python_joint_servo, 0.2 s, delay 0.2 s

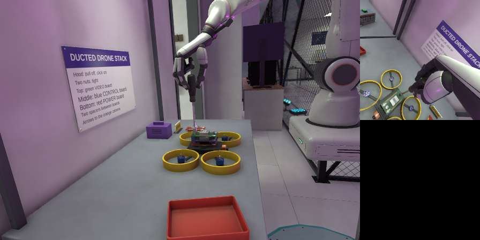R joints 1 -7 117 12 44 -50, 572 69 1144, 1 0 -100, 92 40 1, 23, tips 22 45 176, 34 90 178, 9 89 177, -14 61 79, -31 59 72. Torso joints 562. Base. Camera 383 887 1215, 28 -93 -25, -96 -27 -8
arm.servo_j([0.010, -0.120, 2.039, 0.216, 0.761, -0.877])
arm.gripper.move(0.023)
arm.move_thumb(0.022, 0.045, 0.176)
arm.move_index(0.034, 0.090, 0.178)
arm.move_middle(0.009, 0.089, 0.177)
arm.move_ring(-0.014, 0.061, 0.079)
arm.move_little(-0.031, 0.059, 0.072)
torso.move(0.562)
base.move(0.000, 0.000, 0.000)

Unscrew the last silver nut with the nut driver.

arm.servo_j([0.109, 0.003, 1.909, 0.379, 1.089, -1.584])
arm.gripper.move(0.009)
arm.move_thumb(0.023, 0.061, 0.172)
arm.move_index(0.032, 0.081, 0.176)
arm.move_middle(0.008, 0.082, 0.174)
arm.move_ring(-0.014, 0.062, 0.079)
arm.move_little(-0.030, 0.059, 0.073)
